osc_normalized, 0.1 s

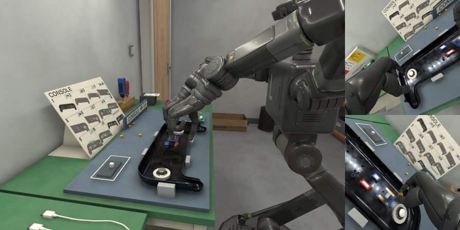R 512 16 82, 1 0 -100, 96 27 1, 1, tips 15 34 124, 16 56 126, 7 44 66, -10 42 59, -22 41 53. L 420 310 166, 0 0 -100, -100 0 0, 25, tips 15 -19 125, 15 -74 126, 7 -44 74, -10 -40 66, -21 -39 60. Base. Camera 339 879 428, 18 -93 -32, -98 -19 1

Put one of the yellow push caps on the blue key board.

[-0.008, 0.001, -0.052, 0.000, 0.000, 0.000, 1.00, -0.006, -0.011, 0.006, -0.006, 0.006, 0.000, 0.000, 0.007, -0.003, 0.000, 0.000, 0.000, 0.000, 0.000, 0.000, 0.000, 0.000, 0.000, 0.000, 0.000, 0.000, 0.48, 0.000, 0.000, 0.000, 0.000, 0.000, 0.000, 0.000, 0.000, 0.000, 0.000, 0.000, 0.000, 0.000, 0.000, 0.000, 0.000, 0.000, 0.000]
